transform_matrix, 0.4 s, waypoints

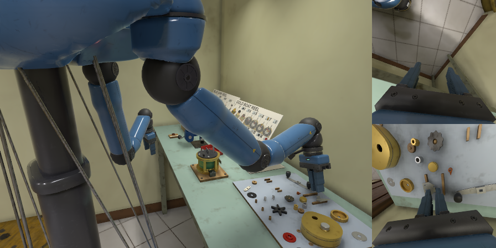R 635 -313 51, -13 -31 -94, 36 87 -34, 12. L 389 504 3, 11 10 -99, 2 99 10, 64. Base. Camera -166 -581 527, 58 76 -30, 79 -61 -3
right matrix: -0.922 0.364 -0.129 0.635 0.386 0.867 -0.314 -0.313 -0.002 -0.339 -0.941 0.051; gripper: 0.012
left matrix: -0.994 0.022 0.105 0.389 0.033 0.995 0.099 0.504 -0.102 0.102 -0.989 0.003; gripper: 0.064
base: 0.000 0.000 0.000

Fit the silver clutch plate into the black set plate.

right matrix: -0.931 0.354 -0.086 0.631 0.363 0.883 -0.298 -0.322 -0.029 -0.309 -0.951 0.027
left matrix: -0.994 0.022 0.105 0.389 0.033 0.994 0.100 0.504 -0.102 0.102 -0.989 0.003
